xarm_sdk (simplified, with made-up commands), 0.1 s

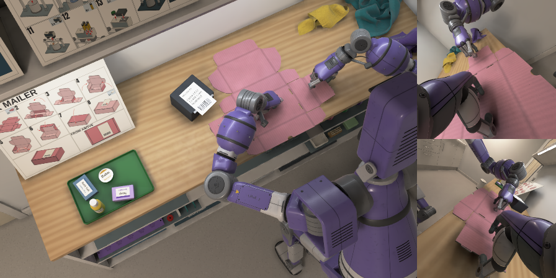R 499 -155 21, 0 8 -100, 0 100 8, 34, tips 16 12 109, 16 78 107, 6 44 74, -11 40 66. L 498 72 -1, 1 1 -100, -17 98 1, 29, tips 15 -16 107, 16 -76 107, 6 -44 74, -10 -40 67. Base. Camera 42 575 1367, 32 -18 -93, -46 -89 1
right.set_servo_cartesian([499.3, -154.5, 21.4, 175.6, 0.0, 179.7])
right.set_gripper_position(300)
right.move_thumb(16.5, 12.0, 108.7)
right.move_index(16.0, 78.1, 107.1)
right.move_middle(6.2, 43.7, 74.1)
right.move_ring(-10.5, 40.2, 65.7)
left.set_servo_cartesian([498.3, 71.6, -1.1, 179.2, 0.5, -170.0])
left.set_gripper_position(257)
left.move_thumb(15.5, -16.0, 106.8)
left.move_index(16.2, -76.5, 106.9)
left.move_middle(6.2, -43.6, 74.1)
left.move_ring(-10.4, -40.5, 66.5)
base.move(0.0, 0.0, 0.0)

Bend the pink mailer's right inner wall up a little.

right.set_servo_cartesian([499.2, -138.8, 36.4, 175.2, -0.2, 179.9])
right.set_gripper_position(162)
right.move_thumb(15.5, 19.0, 105.7)
right.move_index(16.0, 78.2, 107.1)
right.move_middle(6.2, 43.7, 74.4)
right.move_ring(-10.5, 40.2, 65.8)
left.set_servo_cartesian([498.1, 71.9, -14.2, 178.4, -0.1, -170.1])
left.set_gripper_position(314)
left.move_thumb(15.5, -15.1, 106.8)
left.move_index(14.1, -87.7, 111.9)
left.move_middle(6.2, -43.6, 74.4)
left.move_ring(-10.4, -40.5, 66.6)
base.move(0.0, 0.1, 0.0)
